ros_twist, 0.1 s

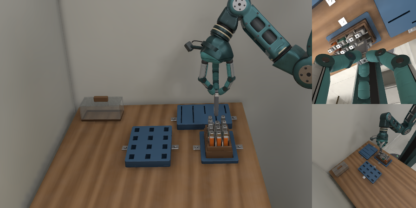R 361 158 169, -3 3 -100, -25 -97 -2, 9, tips 0 -13 151, 11 6 151, -12 7 152. Base. Camera -398 1017 686, 69 -57 -44, -66 -75 -6

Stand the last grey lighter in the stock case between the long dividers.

twist: {linear: {x: -0.003, y: -0.004, z: -0.058}, angular: {x: -0.07, y: -0.04, z: 0.00}}
gripper: {position: 0.000}
thumb: {thumb_x: 0.000, thumb_y: 0.000, thumb_z: 0.000}
index: {index_x: 0.000, index_y: 0.000, index_z: 0.000}
middle: {middle_x: 0.000, middle_y: 0.000, middle_z: 0.000}
cmd_vel: {linear: {x: 0.000, y: 0.000}, angular: {z: 0.00}}
